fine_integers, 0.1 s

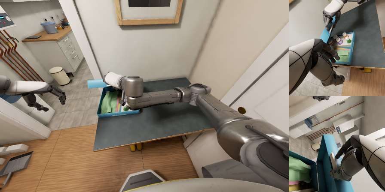R 614 80 264, 66 10 -75, 41 79 46, 22, tips 14 24 134, 17 77 135, 7 47 78, -11 44 70. L 490 337 284, 0 0 -100, -55 83 0, 48, tips 13 -19 134, 25 -83 135, 7 -83 135, -11 -83 131. Base. Head -12 46. Camera 134 -14 633, 68 -14 -72, -20 -98 0
61385,8033,26370,7533,23394,4123,2208,1415,2368,13411,1668,7734,13513,694,4658,7802,-1076,4371,7007,48979,33719,28442,9074,-30059,-9,4804,1330,-1860,13431,2461,-8294,13517,652,-8274,13504,-1141,-8304,13127,0,0,0,-2023,7992

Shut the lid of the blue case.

60182,8176,24792,7294,23384,4547,2210,1455,2403,13407,1664,7705,13577,693,4677,7790,-1074,4370,7017,48991,33728,28433,9075,-30065,-11,4809,1323,-1863,13434,2458,-8299,13515,648,-8252,13499,-1137,-8298,13124,-7,4,1,-2025,7992
